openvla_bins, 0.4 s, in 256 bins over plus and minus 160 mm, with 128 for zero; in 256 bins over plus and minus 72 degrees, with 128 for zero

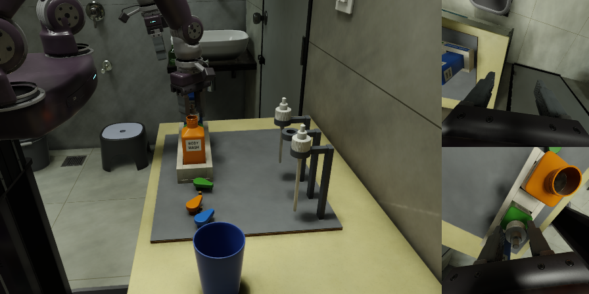R -75 -87 938, 3 88 47, -69 36 -63, 43. L -197 -312 1151, 16 86 49, -17 -46 87, 73. Base. Camera 1420, -2 -88 -47

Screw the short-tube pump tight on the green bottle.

128 128 128 128 131 130 70 128 128 128 128 128 128 198 128 128 128
